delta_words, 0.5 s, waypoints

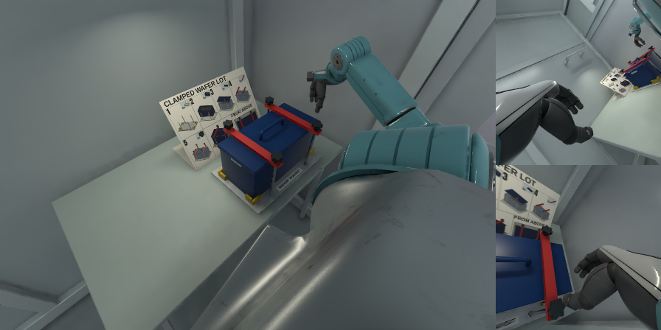R 230 406 638, 0 100 -1, 1 1 100, 47, tips 15 16 125, 21 78 125, 4 78 125. L -370 379 -165, -2 76 64, 9 64 -76, 40, tips 15 -20 124, 22 -74 125, 4 -74 125. Base. Head -54 49. Camera 1415, 0 75 66, 100 0 0

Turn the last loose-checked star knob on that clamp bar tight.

R right 0 tipaway 0 close 1t500500500i500500500m500500500 L open 1t500500500i500500500m500500499 B500480532
